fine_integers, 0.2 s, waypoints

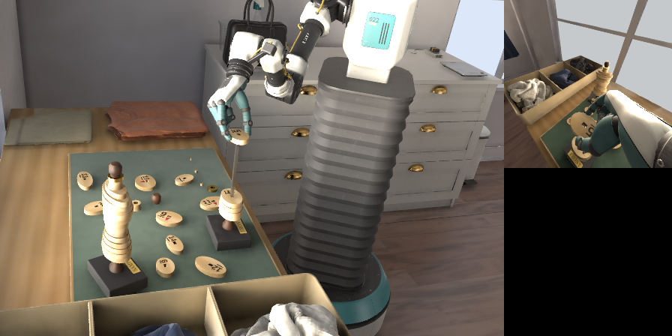R 674 -295 308, 30 41 -86, 81 -59 0, 29, tips 15 15 124, 17 72 125, 7 46 63, -10 43 55, -22 42 50. Base. Camera 1768 -70 822, -87 -14 -47, -22 97 11
67365,-29469,30831,-25166,-12732,-6792,2913,1548,1481,12434,1656,7229,12532,660,4558,6292,-1027,4292,5539,-2225,4163,5030,0,0,0

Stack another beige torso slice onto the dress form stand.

67345,-29437,30433,-25168,-12734,-6790,1469,1759,4119,11850,1893,4713,11717,664,4512,6234,-1071,4249,5567,-2189,4166,5035,8,-3,-2
